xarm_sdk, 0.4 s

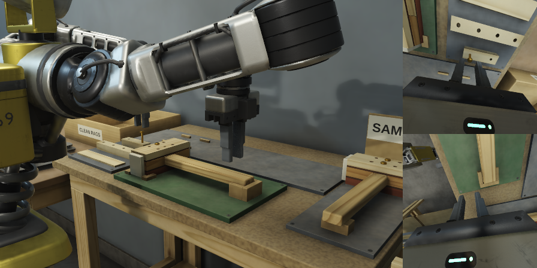R 288 -277 985, 0 0 -100, 100 -2 0, 24. L 424 168 957, 0 0 -100, 0 100 0, 25. Base. Camera -303 -725 1220, 72 65 -26, 67 -75 -1
right.set_servo_cartesian([287.7, -276.5, 984.8, 179.7, 0.0, 89.1])
right.set_gripper_position(183)
left.set_servo_cartesian([423.8, 168.0, 956.9, -180.0, 0.0, -179.9])
left.set_gripper_position(193)
base.move(0.0, 0.0, 0.0)

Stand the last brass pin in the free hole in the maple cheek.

right.set_servo_cartesian([287.8, -276.5, 984.7, 179.8, 0.0, 89.1])
left.set_servo_cartesian([424.0, 167.6, 939.4, -179.9, 0.0, -179.9])
base.move(-0.1, 0.0, 0.0)
